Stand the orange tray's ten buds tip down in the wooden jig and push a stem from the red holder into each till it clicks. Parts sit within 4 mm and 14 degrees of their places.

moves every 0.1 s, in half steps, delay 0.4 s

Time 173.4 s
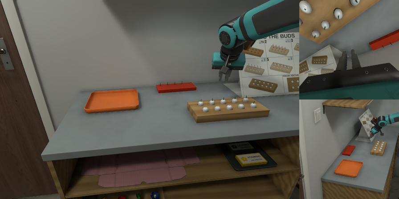C526 R574565435514586550403500526014

R416526608500504502500
R423534598500504500500
R432538587
R454538560
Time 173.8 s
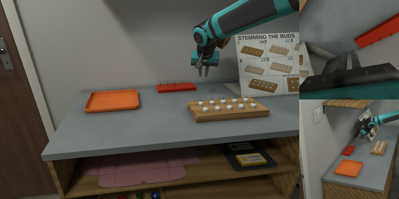C526 R558567455515586549404500529014

R473530533
R490518512502500502500
hold
hold
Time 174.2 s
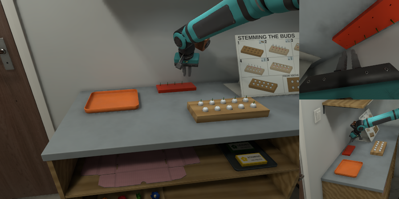C526 R543573474516587547405501531014

R500496498500500500500
hold
hold
R502500498
